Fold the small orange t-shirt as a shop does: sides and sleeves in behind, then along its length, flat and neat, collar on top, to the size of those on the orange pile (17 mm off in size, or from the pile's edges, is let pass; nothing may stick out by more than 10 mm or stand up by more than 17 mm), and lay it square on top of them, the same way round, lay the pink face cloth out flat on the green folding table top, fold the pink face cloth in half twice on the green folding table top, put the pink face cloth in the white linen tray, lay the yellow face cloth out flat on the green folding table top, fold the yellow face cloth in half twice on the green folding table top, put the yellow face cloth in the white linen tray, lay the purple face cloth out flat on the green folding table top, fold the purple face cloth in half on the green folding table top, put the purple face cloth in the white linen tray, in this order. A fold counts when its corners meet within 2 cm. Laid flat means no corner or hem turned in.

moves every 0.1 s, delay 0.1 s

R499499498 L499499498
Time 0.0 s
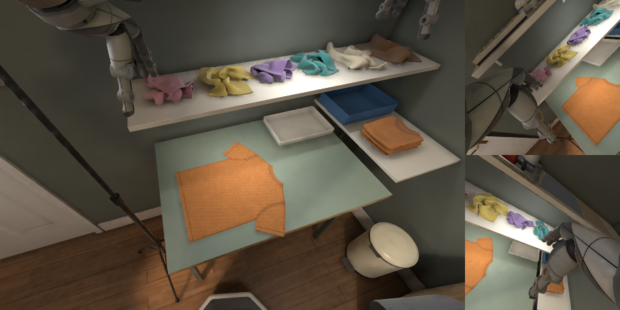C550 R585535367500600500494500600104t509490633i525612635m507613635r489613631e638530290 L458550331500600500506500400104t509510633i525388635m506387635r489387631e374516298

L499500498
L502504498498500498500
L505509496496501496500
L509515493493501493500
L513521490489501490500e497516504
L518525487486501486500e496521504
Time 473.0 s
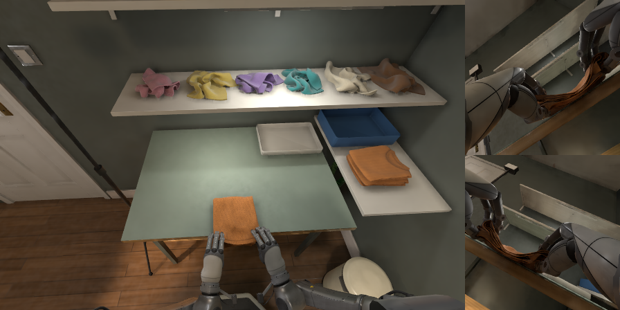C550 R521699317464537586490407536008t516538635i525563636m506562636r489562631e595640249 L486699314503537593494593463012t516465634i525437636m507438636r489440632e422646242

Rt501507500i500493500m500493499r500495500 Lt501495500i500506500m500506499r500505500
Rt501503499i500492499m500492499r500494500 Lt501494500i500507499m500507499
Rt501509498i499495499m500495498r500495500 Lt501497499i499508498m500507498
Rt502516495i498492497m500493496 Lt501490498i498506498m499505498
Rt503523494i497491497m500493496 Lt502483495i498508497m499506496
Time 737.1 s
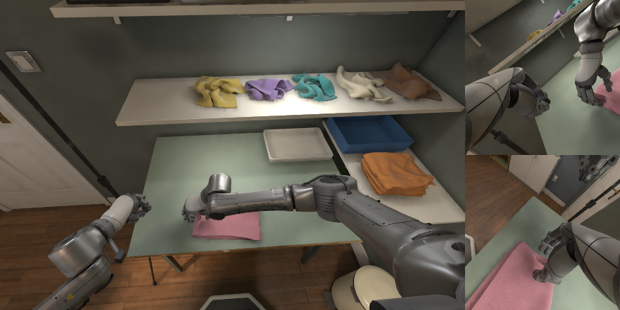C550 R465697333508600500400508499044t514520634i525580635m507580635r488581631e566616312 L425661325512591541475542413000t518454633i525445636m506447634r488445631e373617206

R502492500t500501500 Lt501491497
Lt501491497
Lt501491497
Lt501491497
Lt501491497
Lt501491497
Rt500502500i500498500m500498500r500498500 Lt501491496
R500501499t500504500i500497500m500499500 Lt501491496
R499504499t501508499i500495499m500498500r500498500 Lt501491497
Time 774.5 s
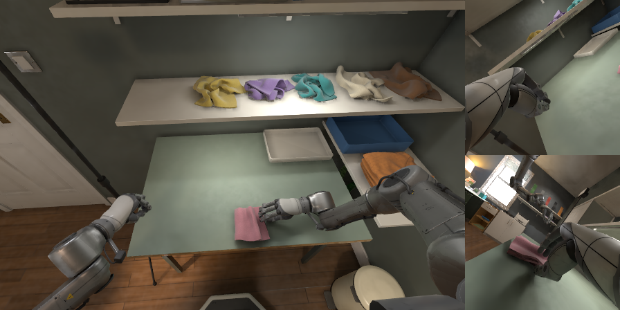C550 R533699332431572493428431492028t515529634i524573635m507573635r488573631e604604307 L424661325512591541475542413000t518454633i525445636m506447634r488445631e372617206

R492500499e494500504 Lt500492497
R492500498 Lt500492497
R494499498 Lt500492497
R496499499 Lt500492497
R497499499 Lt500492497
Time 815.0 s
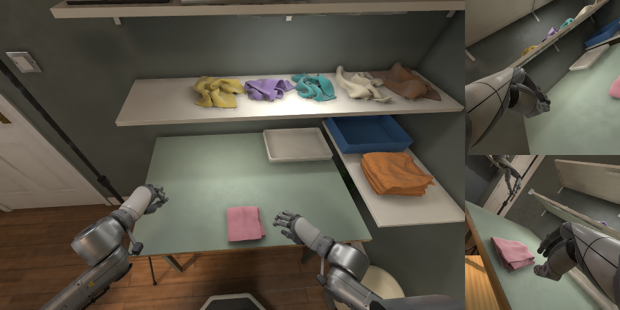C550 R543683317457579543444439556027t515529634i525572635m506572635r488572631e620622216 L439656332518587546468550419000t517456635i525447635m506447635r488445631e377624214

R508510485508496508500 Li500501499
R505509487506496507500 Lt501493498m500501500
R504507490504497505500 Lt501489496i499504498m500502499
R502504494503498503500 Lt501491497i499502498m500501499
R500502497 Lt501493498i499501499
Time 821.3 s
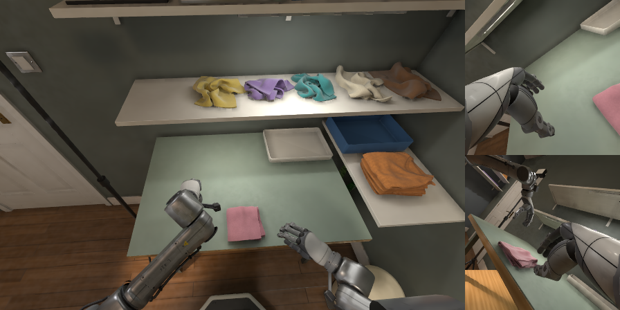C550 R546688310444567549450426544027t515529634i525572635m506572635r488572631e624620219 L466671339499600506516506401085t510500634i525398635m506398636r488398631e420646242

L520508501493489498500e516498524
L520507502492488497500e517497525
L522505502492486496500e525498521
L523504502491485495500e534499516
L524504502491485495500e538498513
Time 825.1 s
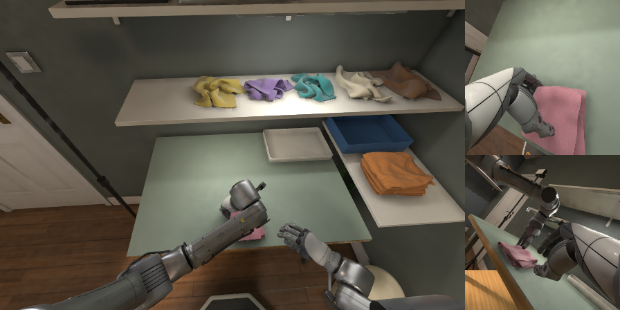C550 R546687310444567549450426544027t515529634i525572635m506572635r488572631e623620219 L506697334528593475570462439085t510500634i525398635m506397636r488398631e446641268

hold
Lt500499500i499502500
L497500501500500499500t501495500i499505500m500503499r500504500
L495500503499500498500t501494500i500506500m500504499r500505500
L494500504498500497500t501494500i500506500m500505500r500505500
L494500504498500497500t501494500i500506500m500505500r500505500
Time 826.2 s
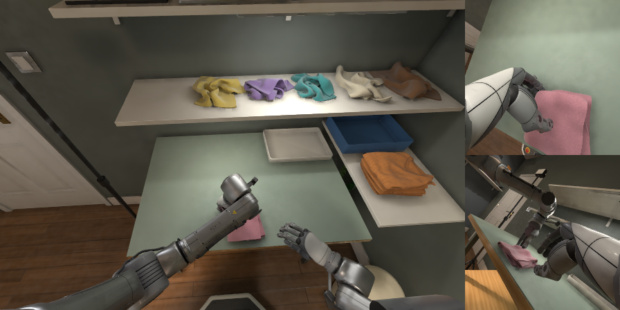C550 R546687310444567549450426544027t515529634i525572635m506572635r488572631e623620218 L502698337535589470567454442061t512488634i525412635m507408635r488409631e444641270

L495501503498500498500t501496500i500505500m500505500r500505500e491496509
L494501503499500499500t501496500i500505500m500505500r500505500e491496509
L495502503i500504500m500505500r500505500e492497507
L495502502t500497500i500504500m500505500r500505500
L495502502t500497500i500504500m500505500r500505500
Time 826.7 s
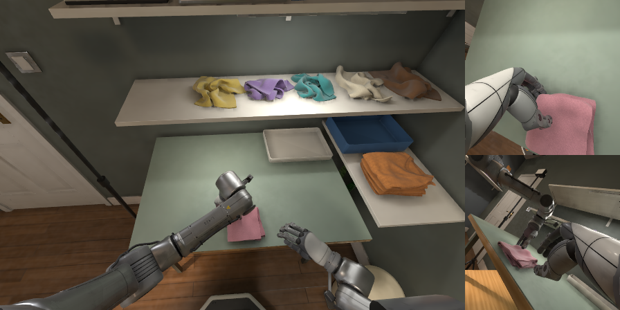C550 R546688310444567549450426544027t515529634i525572635m506572635r488572631e623620218 L500699339537587467565450443047t513481634i525420635m507416635r489417631e440639273

L496502502t500497500i500504500m500504500r500505500
L496502502t500497500i500504500m500504500r500505500
Lt500497501i500504501m500504501r500505500
Lt500497501i500503501m500503501r500505500
Lt501496500i500504500m500504500r500505500
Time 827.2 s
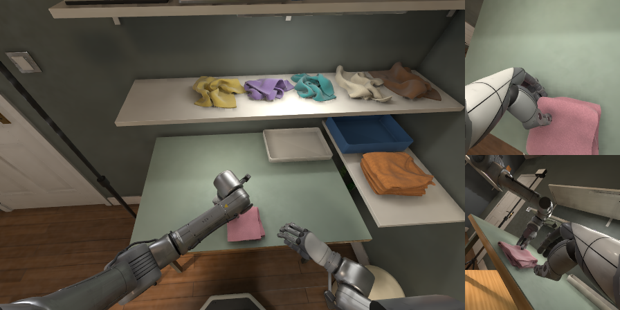C550 R546688310444567549450426544027t515529634i525572635m506572635r488572631e623620219 L499700340537587467565450443035t514477634i525427635m506425635r489425631e439639274

Lt501494500i500506500m500505500r500505500
Lt501494500i500506500m500505500r500505500
Lt501495500i500506500m500505500r500505500
Lt501495500i500507500m500505500r500505500
Lt501495500i500507500m500505500r500505500
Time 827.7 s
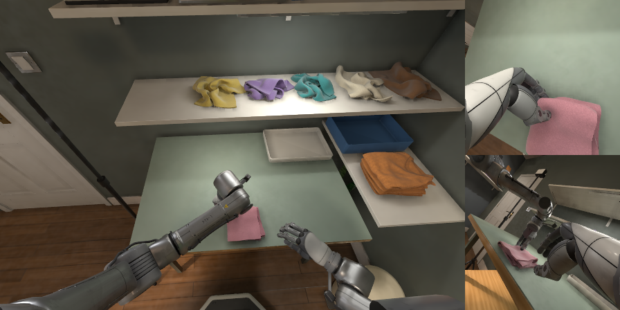C550 R546688310444567549450426544027t515529634i525572635m506572635r488572631e623620218 L499700340537587467565450443022t515471634i525434636m506431635r489433631e439639274

Lt501494500i500507500m500505500r500505500
Lt501494500i500507500m500506500r500505500
Lt501493500i500508499m500506500r500505500
Lt501492499i500508498m500506499r500505500
Lt501495499m500507499r500505500
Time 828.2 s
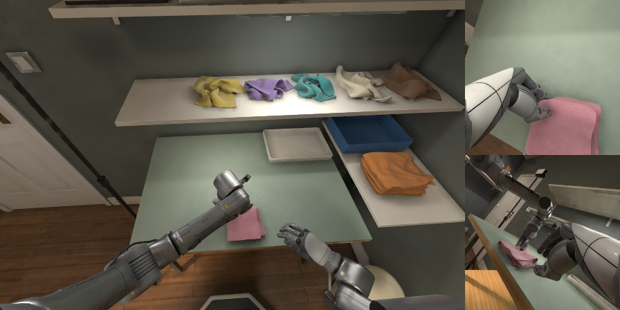C550 R546688310444567549450426544027t515529634i525572635m506572635r488572631e623620218 L499700340537587467565450443010t516467636i526443637m507438636r489441631e439639274

Li499503499m500507499r500506500
Lm500507499
Lt501492499i499503499
Lt502487497i499505498m499503498
L499498499t502482495i498508497m499504497
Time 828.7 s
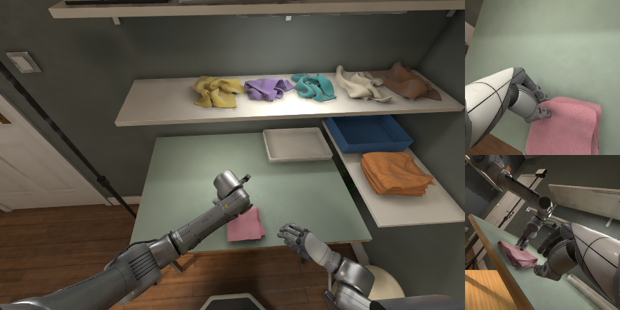C550 R546688310444567549450426544027t515529634i525572635m506572635r488572631e623620218 L499700340537587467565450443008t515469636i525446636m507443637r489448632e439639274

L500493499t503479495i497509497m499506497
L500486498t503480494e493496507
L501480497t503480495e487494513
L502476497t502481495e487493514
L504475496t502481495e489492515
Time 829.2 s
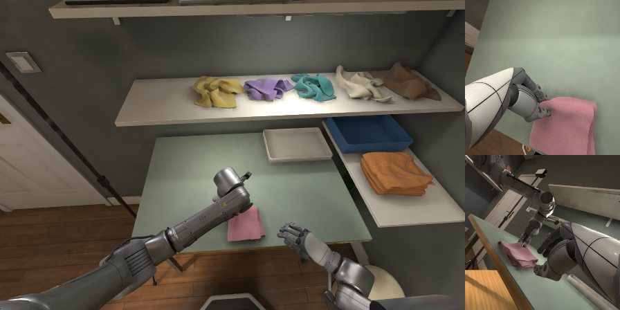C550 R546688310444567549450426544027t515529634i525572635m506572635r488572631e623620218 L499695340537587468565451443006t516466636i525446636m506443637r489448632e435638276

L504475494500500501500t502481495e490491515
L506475493501500502500t502481495e493490516
L507476492501501502500t502481495e495489516
L508476491502501502500t502481494e497489517
L509476491502500503500t502481494e498489518
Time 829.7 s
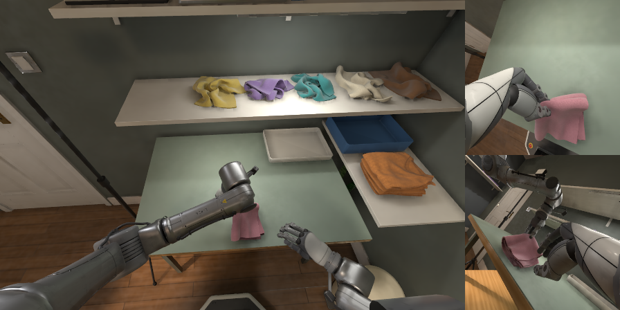C550 R546688310444567549450426544027t515529634i525572635m506572635r488572631e623620218 L503681336535589470566454441006t516466636i525446636m506442637r489448632e430633284

L509476491502500503500t502481494e500487519
L509476491502500503500t502481494e502486519
L508476491502500503500t502481495e503485520
L508476491502500503500t502481495e504485521
L509476491503500504500t502481494e506483521
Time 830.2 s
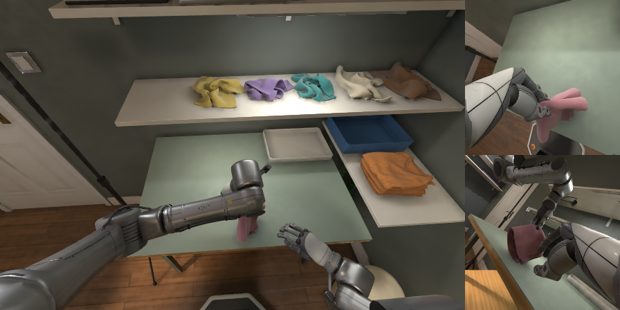C550 R546688310444567549450426544027t515529634i525572635m506572635r488572631e623620218 L508668332530592475569461439006t516466636i525445636m506442637r489448632e430627293

L510476491503500504500t502482494e507477525
L510476490502500504500t502482494e505467534
L509477490502500504500t502482495e505461537
L508479492502500503500t502482495e508463532
L506482493502500503500t502482495e509467526
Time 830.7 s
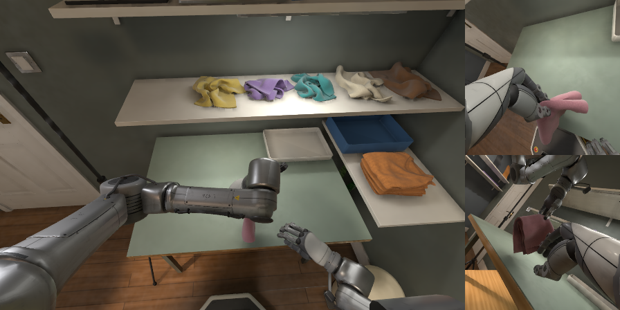C550 R546688310444567549450426544027t515529634i525572635m506572635r488572631e623620218 L513656327523596481572470437006t516466636i525445636m506442637r489448632e433612308

L505485494502501503500t502482495e509474519
L504489495t502482495e508481513
L502494497500500501500t502482495e504489507
Lt502482495
Lt502482495
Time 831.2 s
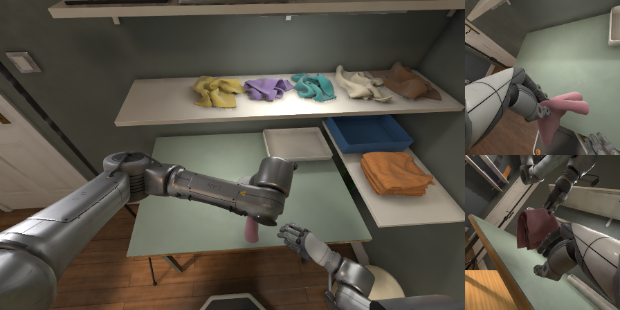C550 R546688310444567549450426544027t515529634i525572635m506572635r488572631e623620218 L515651326519597484572475436005t516465635i525445636m506442637r489448632e436600317

Lt502482495
Lt502482495
Lt502482495
Lt502482495
Lt502482495
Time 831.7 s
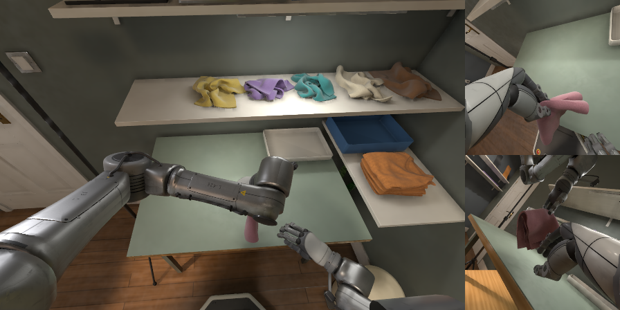C550 R546688310444567549450426544027t515529634i525572635m506572635r488572631e623620218 L515651326519597483572475436005t516465636i525445636m506442637r489448632e437600317

Lt502482495
Lt502482495
Lt502482495
Lt502482495
Lt502482495
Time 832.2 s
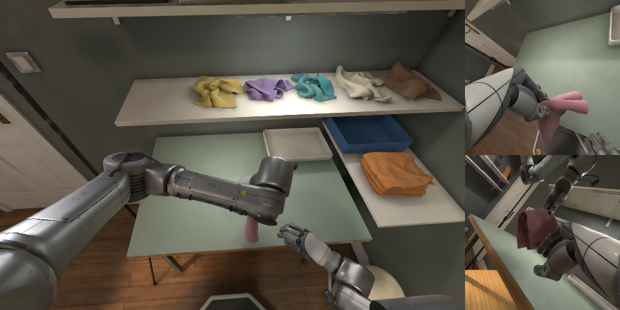C550 R546688310444567549450426544027t515529634i525572635m506572635r488572631e623620218 L515651326519597483572475436005t516465636i525445636m506442637r489448632e437600317

Lt502482495
Lt502482495
R500499497t500498500i500502500m500502500r500502500 L499499498t502482495
R504499492500502500500t500497500i500503500r500503500 L500499497500502499500t502482495e499494503
R507499487500504500500m500502500 L501499495500504499500t502482495e499490506
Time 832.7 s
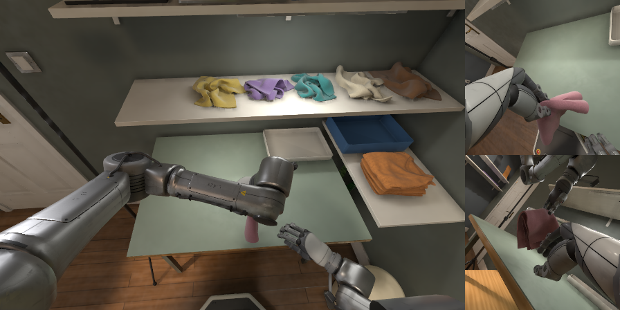C550 R546688309444567549450426544029t515528634i525573635m506573635r488574631e623620218 L515651325519597483572474436005t516465636i525445636m506442637r489448632e437600317

R509499481501505501500 L501499493499507499500t502482495e499488507
R511499477501506501500 L503499492499508499500t502482495e500486508
R510499477501507501500 L504500492499509499500t502482495e502483509
R508500478501508500500 L506501492498510499500t502482495e503481510
R506499479502508500500 L506501492498510499500t502482495e503488506
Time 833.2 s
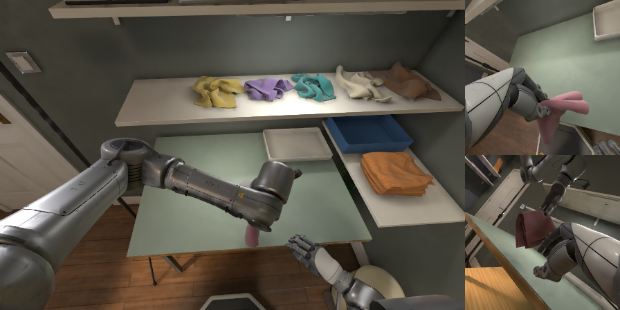C550 R552687300448566555456425549032t515527634i525575635m506575635r488575631e621617205 L517651322518596480563473427005t516465636i525445636m506442637r489448632e437593321

R504499480502508501500 L507500491499511499500t502482495e503494503
R501500480501508501500 L508501490499511499500t502482495
R499500480501509501500 L510502489498512499500t502482495
R497501480502509501500 L513502488498514498500t502482495
R496503480502509501500 L515502486498516498500t502482495
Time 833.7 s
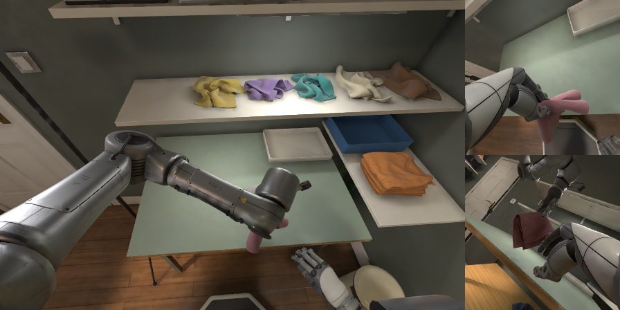C550 R554687290457564564465423553032t515526634i525575635m506575635r488575631e613615189 L522653317514595473546469417005t516465636i525445636m506442637r489448632e439589323

R494504480502510501500 L517502485498516499500t502482495
R492504482503510501500 L517502486499516499500t502482494
R491505485503510501500 L516503488498515498500t502482494
R491506488502510501500 L514506491497513499500t502482495e510496501
R489507492502510500500 L510508495496510500500t502482495
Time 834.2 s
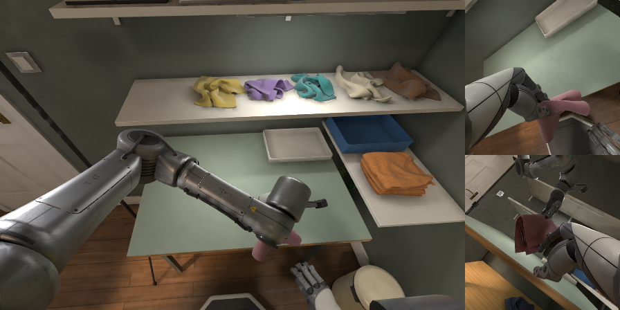C550 R551690280469559574478420555032t515526634i525575635m506575635r488575631e597617177 L532655310506594465517465408005t516465635i525445636m506442637r489448632e446589324

R487510495502510500500 L507511498495507499500t502482495
R484512497501510501500 L504518500494505499500t502482495
R483513498501509500500 L501523502493504499500t502482495
R487511498500507500500 L500522503494502499500t502482495e495517492
R491507499500505500500 L499520506496501499500t502482495
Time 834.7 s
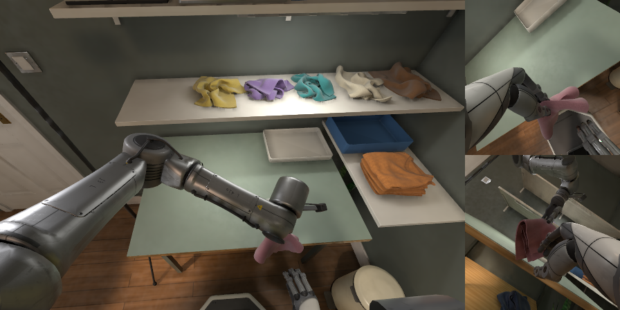C550 R545696278483557580488418556032t515526634i525575635m506575635r488575631e579622173 L535664309502589455506455411005t516465636i525445636m506442637r489448632e448591322

R494505499500504500500 L499519509497500499500t502482495
R495504499 L498518513t502482495
R496502499500501500500 L498518514499500499500t502482494
R498501499500501500500 L498518513t502482494
L498517512t502482495
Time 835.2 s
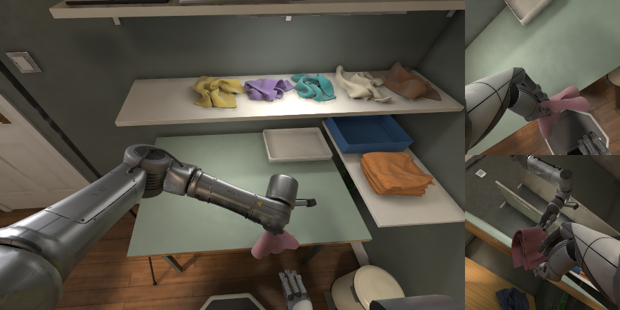C550 R542699278487557581492418556032t515526634i525575635m506575635r488575631e573624174 L535675316503587450505450414005t516465636i525445636m506442637r489448632e447597319

L498517512t502482495
L498517513t502482495
L498516513t502482495
L498516513t502482495
L498516514t502482495e505504497
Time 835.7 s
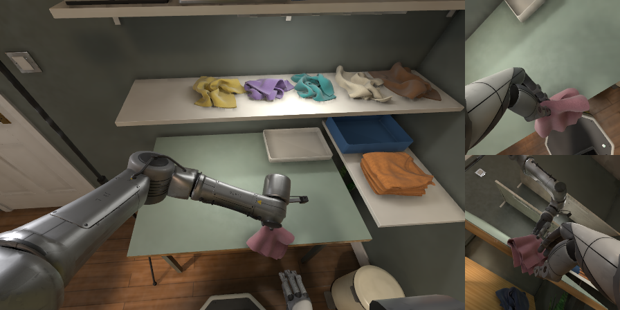C550 R542699278487557581492418557032t515526634i525575635m506575635r488575631e572624174 L534685323503587450505450414005t516465636i525445636m506443637r489448632e449600317

L498516514t502482495e507503497
R499499499 L498516514t502482495e507504497
L498516514t502482495e507505496
L499515513t502482495
L499513512t502482495
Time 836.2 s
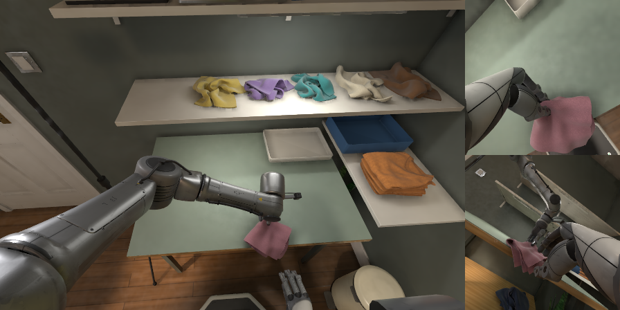C550 R542699278487557581492418557032t515526634i525575635m506575635r488575631e572624173 L534695332503586450505450414005t516465636i525445636m506443637r489448632e452603315

L498511511t502482495
L498508508t502482495
L499505505t502482495
L499502502t502482494
Lt502482494
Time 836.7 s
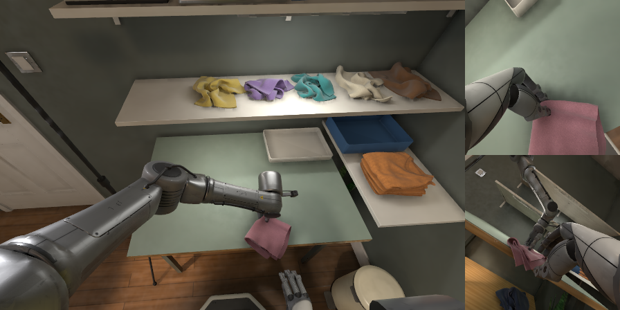C550 R542699278487557581492418557032t515526634i525575635m506575635r488575631e572624173 L534700336503587450505450414005t516465636i525445636m506442637r489448632e456605313

Lt502482494
Lt502482495
R500500500501500500500t500499500i500501500m500502500r500502500 Lt502482495
R501504503504500500500t499495500i500505500m500505500r500505500 Lt502482495
R503508506507499501500t499492500i500508500m500508500r500508500 Lt502482495
R503511511510498501500t498490500i500510500m500510500r500510500 Lt502482495
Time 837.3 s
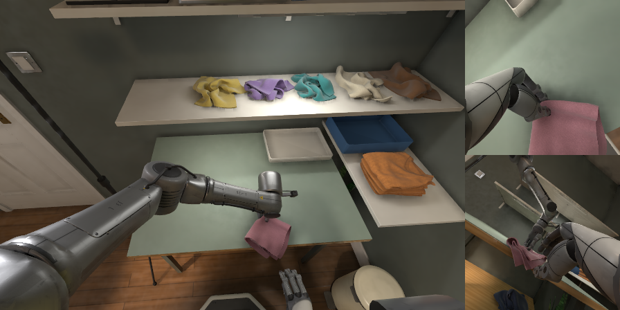C550 R543700279487554583492416553038t514524634i525578635m507578635r488579631e573625176 L534700337503587450505450413005t516465636i525446636m506442637r489448632e456605313

R503513515513498502500t498489500i500510500m500511500r500510500 Lt502482495
R502513518514498503500i500508500r500508500 Lt502482495
R500512519513497502500 Lt502482495
R498511520513496502500 Lt502482495
R496509522513496503500 Lt502482495
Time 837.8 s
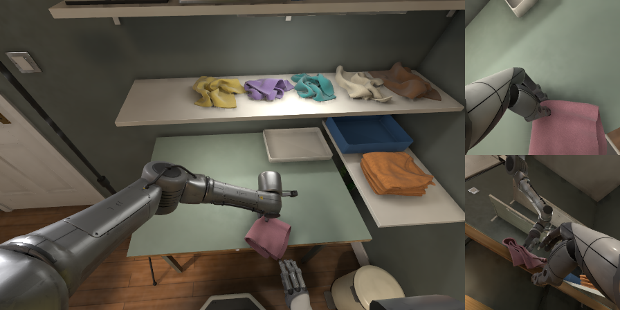C550 R544706288481531593494405531063t512511634i525591635m507591635r488591631e574638196 L533700336503587450505450413005t516465636i525446636m506442637r489448632e456605313

R494505524508497502500 Lt502482495
R494500523503499501500 Lt502482495
R495497517501500500500 Lt502482495
R497496510 Lt502482495
R498498504 Lt502482495
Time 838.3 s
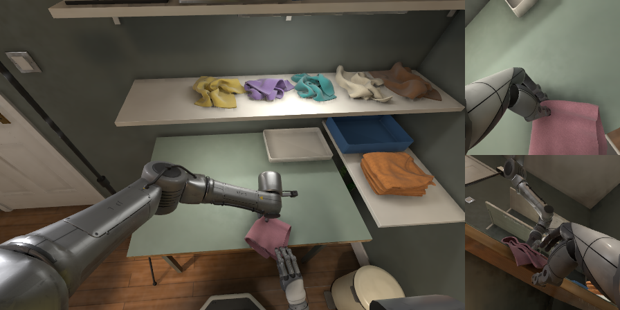C550 R542707300477520595495402519063t512511634i525591635m507591635r488592631e570645214 L534700336503587450505450413005t516465636i525445636m506442637r489448632e456605312

R499499500 Lt502482495
Lt502482495
Lt502482495
Rt500502500i500498500m500498500r500498500 Lt502482495
R500497499t501505500i500495500m500495500r500495500 Lt502482495
R500496499m500495500 Lt502482494
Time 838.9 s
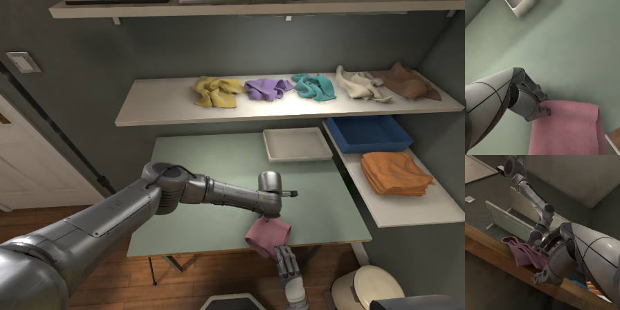C550 R542706300477520595495402520061t512512634i525590635m507590635r488590631e570645214 L534700336503587450505450413005t516465636i525445636m506442637r489448632e456605312

R500496499t501504500i500495500m500495500r500495500 Lt502482494
R500495500t501504500i500495500m500495500r500495500 Lt502482495
R500495500i500495500m500495500r500495500 Lt502482495
R500495499t501504500i500495500m500495500r500495500 Lt502482495
R500495499t501504500i500495500m500495500r500495500 Lt502482495
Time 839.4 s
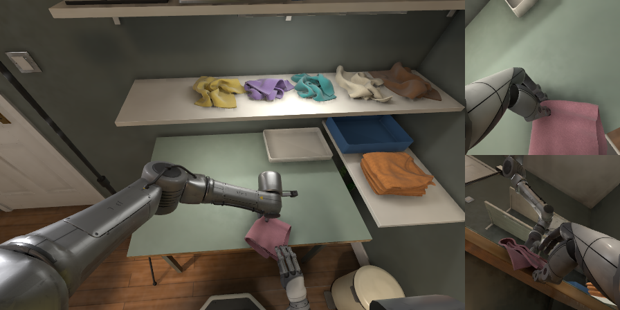C550 R542704301477521595495402520046t513519634i525582635m506581635r488582631e571644212 L534700336503587450505450413005t516465636i525446636m506443637r489448632e456605313

R500496498t501505500i500495500m500495500r500495500 Lt502482495
Rt501505500i500495500m500495500r500495500 Lt502482495
Rt501505500i500495500m500495500r500495500 Lt502482495
R499499500t501505500i500495500m500495500r500495500 Lt502482495
Rt501505500i500495500m500495500r500495500 Lt502482495
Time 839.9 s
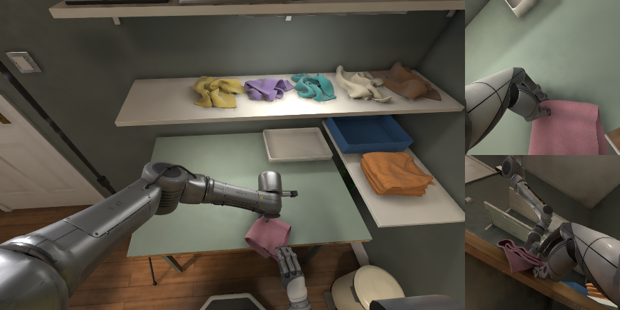C550 R542703300477520595495402520031t514526634i525573635m506573636r488574631e572643210 L534700336503587450505450413005t516465636i525445636m506443637r489448632e456605313

Rt501505500i500495500m500495500r500495500 Lt502482495
Rt501505500i500495500m500495500r500495500 Lt502482495
Rt501505500i500495500m500494500r500495500 Lt502482495
Rt501505500i500495500m500494500r500495500 Lt502482495
Rt501505500i500494500m500494500r500495500 Lt502482495
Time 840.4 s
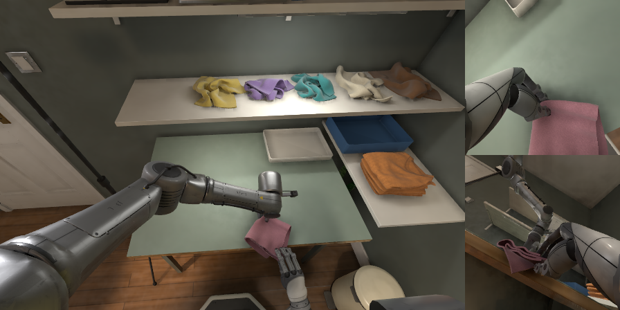C550 R542703301477520595495402520015t516534634i525566636m506565636r489566631e572643210 L534700336503587450505450413005t516465636i525445636m506442637r489448632e456605313

Rt501505500i500494500m500494500r500495500 Lt502482495
Rt501505500i500494500m500494500r500495500 Lt502482495
Rt501506500i500493500m500493499r500495500 Lt502482495
Rt501508499i500492499m500492498r500495500 Lt502482495
Rt501505499i500492498m500494498r500494500 Lt502482495
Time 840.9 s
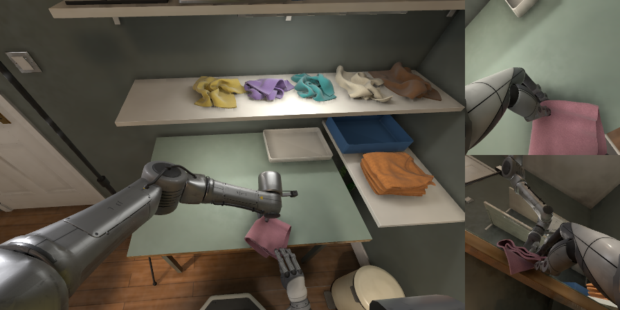C550 R542703301477520595495402520007t516536636i526559637m507559637r489558632e572643210 L534700336503587450505450413005t516465636i525445636m506442637r489448632e456605313

Rt502511497i499492497r500494500 Lt502482495
Rt502516496i497491497m499493497 Lt502482495
Rt502519494i497490496m499492496 Lt502482495
Rt502518494 Lt502482495
Rt502518494 Lt502482495
